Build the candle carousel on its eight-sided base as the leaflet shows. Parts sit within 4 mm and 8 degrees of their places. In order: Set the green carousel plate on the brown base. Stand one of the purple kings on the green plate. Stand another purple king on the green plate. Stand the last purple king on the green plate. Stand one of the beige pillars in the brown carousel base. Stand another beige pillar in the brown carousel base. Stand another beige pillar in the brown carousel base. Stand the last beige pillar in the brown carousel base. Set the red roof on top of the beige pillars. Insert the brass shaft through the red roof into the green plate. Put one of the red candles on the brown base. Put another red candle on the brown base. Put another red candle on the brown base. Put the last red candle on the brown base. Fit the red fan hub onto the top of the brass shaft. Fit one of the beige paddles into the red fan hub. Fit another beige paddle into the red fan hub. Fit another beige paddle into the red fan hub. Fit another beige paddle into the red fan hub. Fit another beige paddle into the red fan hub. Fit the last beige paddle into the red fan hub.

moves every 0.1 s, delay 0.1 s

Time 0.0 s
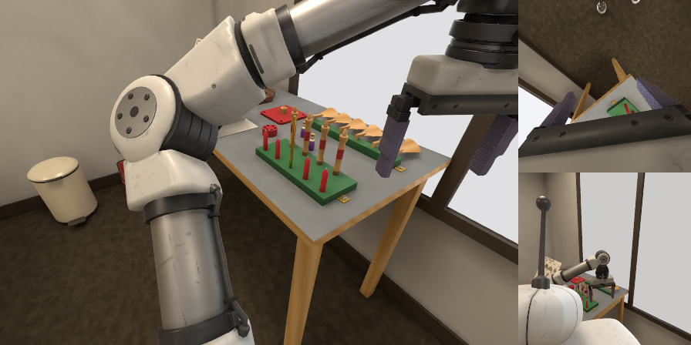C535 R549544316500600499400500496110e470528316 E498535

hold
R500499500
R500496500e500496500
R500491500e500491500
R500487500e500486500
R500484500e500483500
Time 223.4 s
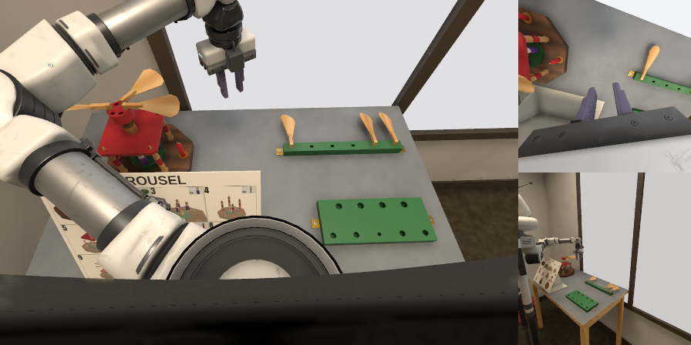C560 R483608369502600498590500544030e422555303 E498560

R541518502500548500500
R541518502500549500500
R541518502500549500500
R541518501500548500500
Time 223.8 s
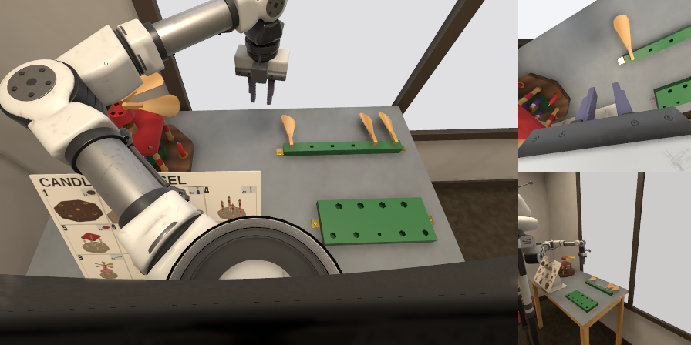C560 R500615370500600497597500475030e430561314 E498560

R541519501500548500500
R541518502500549499500
R541518501500549499500
R541518502501548500500
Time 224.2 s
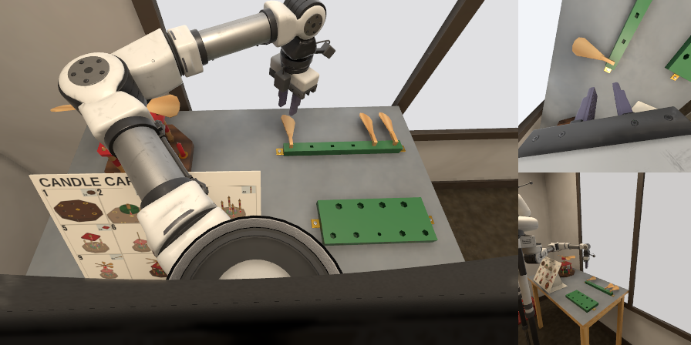C560 R517623370498600498557499418030e441566325 E498560

R541518501500548500500
R541519501500549500500
R542518502500549499500
R542517502500549499500e532514516
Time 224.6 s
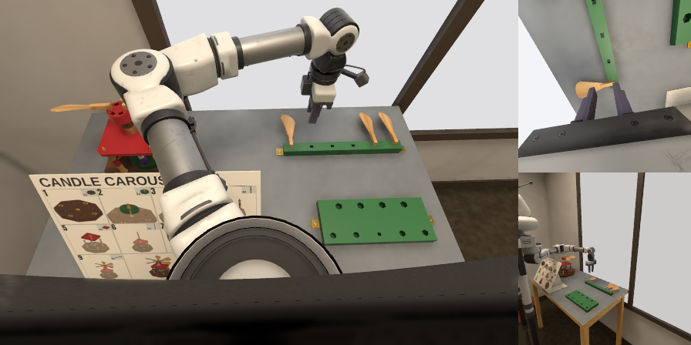C560 R535631370498600499490499400030e454570333 E498560

R542516501500549500500
R542516501500548500500
R543515501500548500500
R545514502499548499500
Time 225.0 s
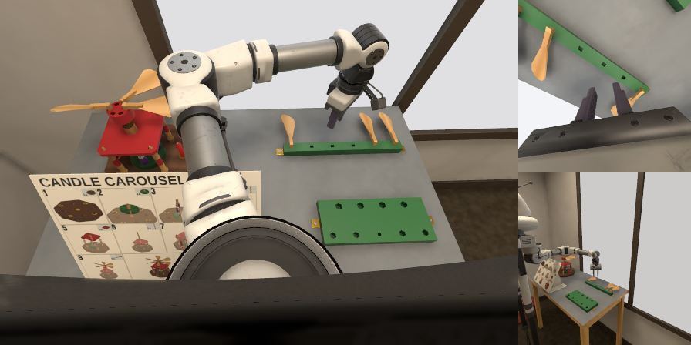C560 R552638371499600500428499431030e468574339 E498560

R550513502499544499500
R554512502500538500500
R550509502501525500500
R541506502501512500500
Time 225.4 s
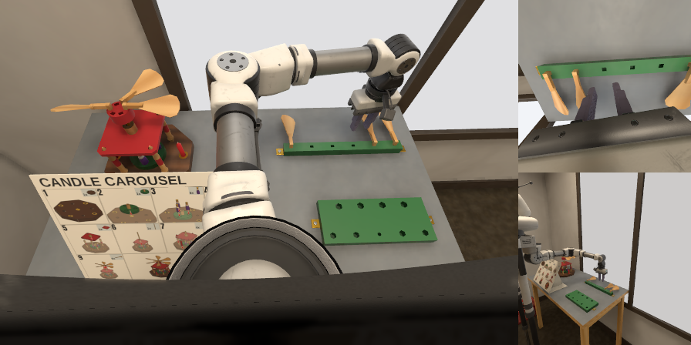C560 R573644371500600499401500486030e488577343 E498560

R528505502500504499500
R517506502
R508504502
hold
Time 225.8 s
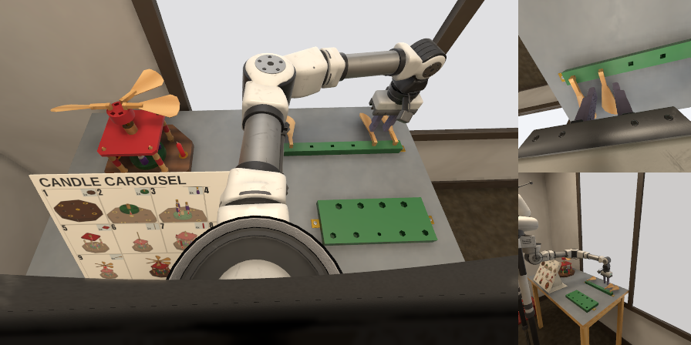C560 R586647372500600499400500498030e500578343 E498560

R500500500
hold
hold
R499507501
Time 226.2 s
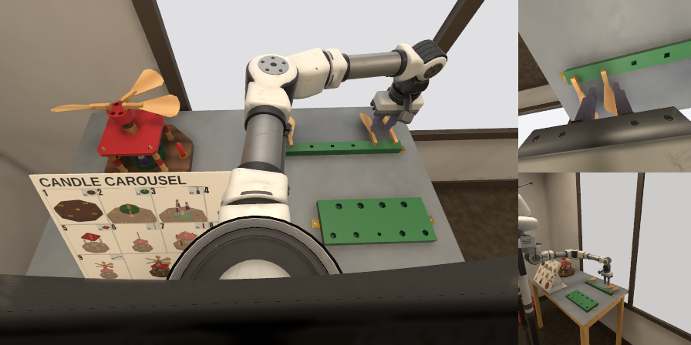C560 R586647372500600500400500498030e501579343 E498560

R498514501500499500500
R499519501
R500520501
R500518501
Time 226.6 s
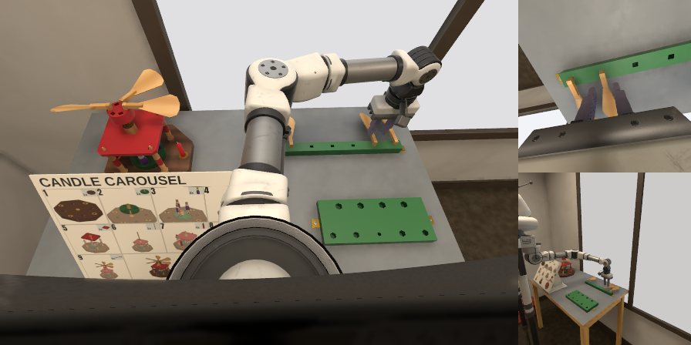C560 R586652372500600500400500497030e501581343 E498560

R499514500500500500470
R500508500
hold
hold
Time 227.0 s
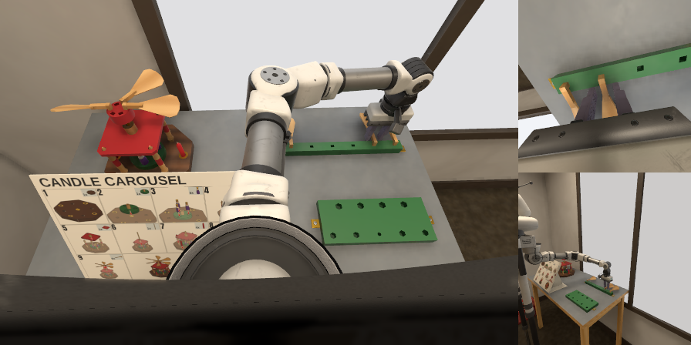C560 R586658372500600499400500497030e502584343 E498560

hold
hold
hold
hold
R500489500
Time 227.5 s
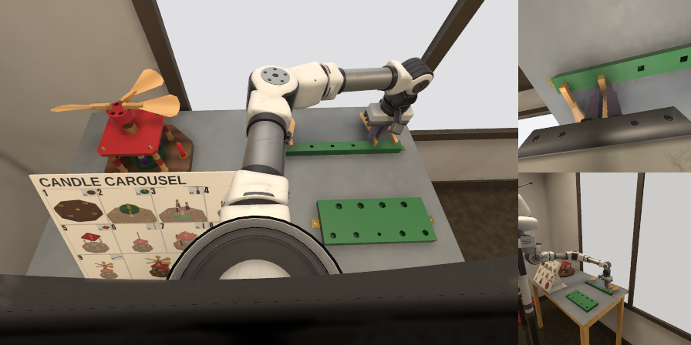C560 R586658372500600499400500497009e502584343 E498560

R499479500
R496473498
R489475495
R475474489e470490501
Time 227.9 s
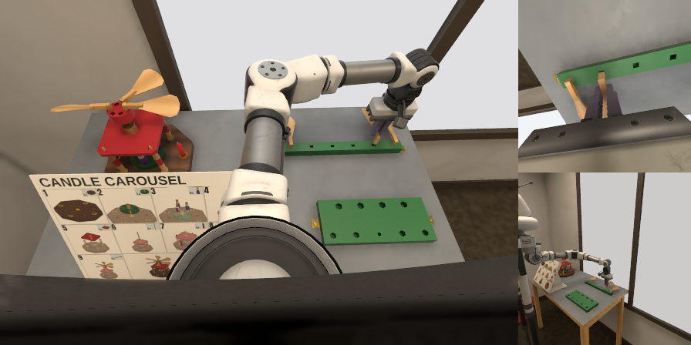C560 R586652373500600500400500497009e500580343 E498560

R460474484500498501500
R449474481500493501500
R443475479500486501500
R441476478500477500500
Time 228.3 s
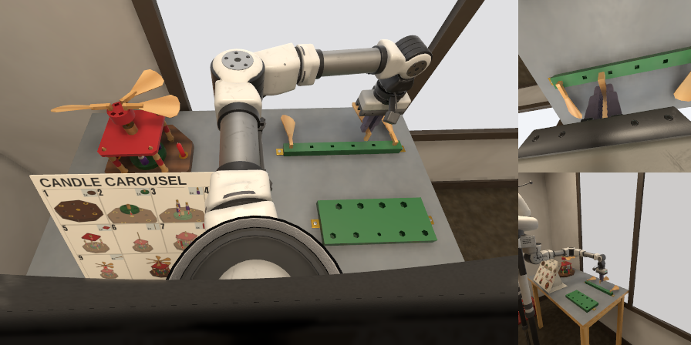C560 R571640367500600501400500493009e484575343 E498560

R440477479500470500500
R439478480500467501500
R439479480500466501500
R439479481500466501500e445490469
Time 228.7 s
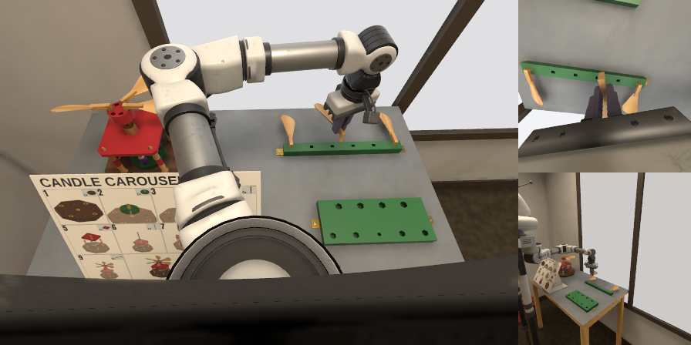C560 R546630358500600502410501456009e459569335 E498560

R438478482500465501500
R438479483500465502500
R437479484500465502500
R437480484500466502500
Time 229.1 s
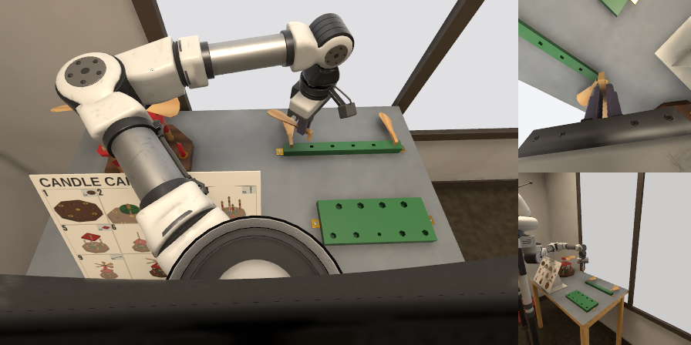C560 R521620351497600502442500418009e437564321 E498560

R437479485500466501500
R437480487500466501500
R436480489500466502500e469492446
R436481490500466502500e475493447
